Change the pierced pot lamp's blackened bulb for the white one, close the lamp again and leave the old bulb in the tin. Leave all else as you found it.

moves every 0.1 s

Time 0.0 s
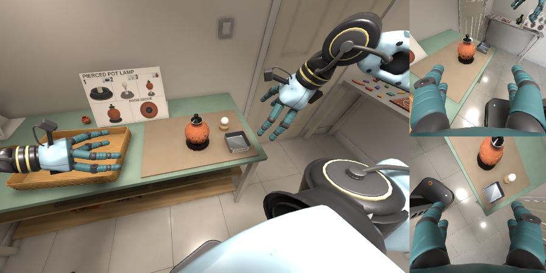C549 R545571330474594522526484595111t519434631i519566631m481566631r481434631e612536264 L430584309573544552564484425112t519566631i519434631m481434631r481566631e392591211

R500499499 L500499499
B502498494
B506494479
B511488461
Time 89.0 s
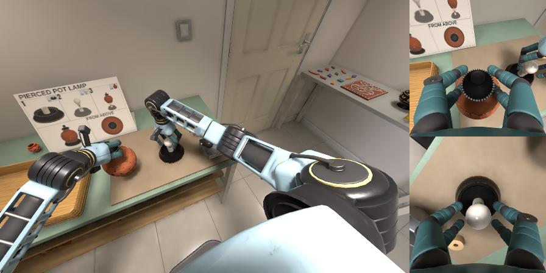C549 R456632355500600499405500530051t519467631i519534631m481534631r481467631e522588316 L412607328489562577599500515032t519524631i519476631m481472632r481528632e396594215

R502470499501500500500
R508461501504497500500
R516461503507494499500 L502497500
R525469505511490499500 L510489505500502501500
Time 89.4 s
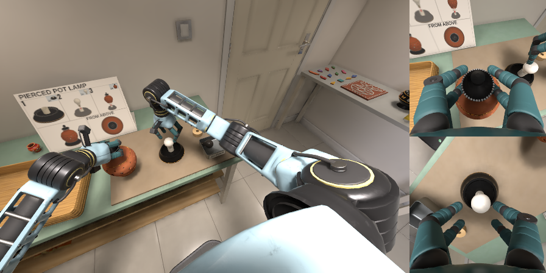C549 R459620356500600505403498526050t519467631i519533631m481533631r481467631e524586319 L412607328489562577599500515032t519524631i519476631m481472632r481528632e396594215

R532479506514487498500 L520479512500504501500
R537487507516486498500 L531468519500507500500
R539491507517485498500 L538462524500508500500
R539491507517485498500 L544461528500510500500
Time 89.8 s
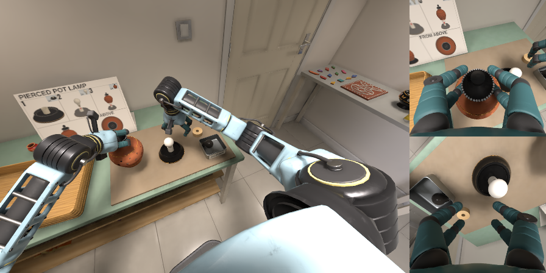C549 R471615359499597524401496510050t519467631i519533631m481533631r481467631e537588321 L422597335494562578600500507032t519524631i519476631m481472632r481528632e398592224

R539492507517485498500 L548465530500510500500
R539492508517485498500 L551472531500510500500
R538492509517485498500 L553480532500510500500e528486541
R538491510516485498500 L555488532501510500500e532488538
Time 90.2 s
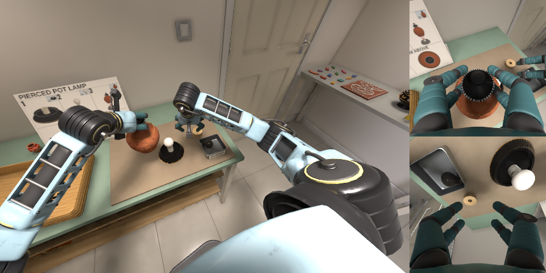C549 R483612363494590543400498491050t519467631i519533631m481533631r481467631e555588321 L439589347503563578600500496032t519524631i519476631m481472632r481528632e405586239

R537491512517485498500 L554494532501510500500e534489534
R537491513517485498500 L547498527501508500500
R536492513517485498500 L537500521501507500500
R535492513517485498500 L522500512
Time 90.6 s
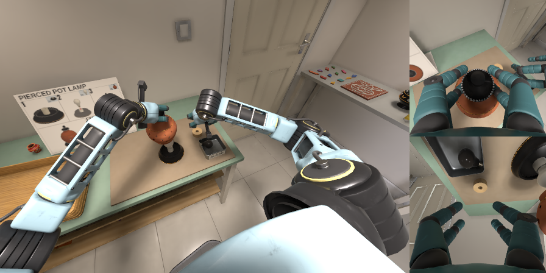C549 R496610368487580558404503474050t519467631i519533631m481533631r481467631e573583317 L454589356511563577599500486032t519524631i519476631m481472632r481528632e415583249

R534491514517485498500 L510499505
R532491514516486498500
R529492512515487498500
R520494508510491499500
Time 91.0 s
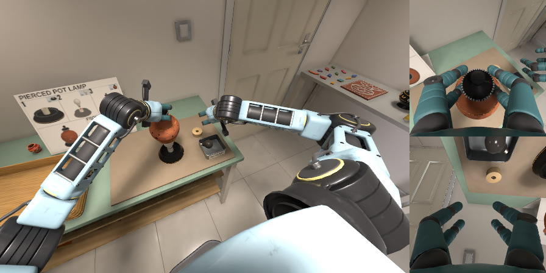C549 R506607374478569569409512460050t519467631i519533631m481533631r481467631e589571311 L456589357512562577599500485032t519524631i519476631m481472632r481528632e416582251

R510497503
hold
hold
hold
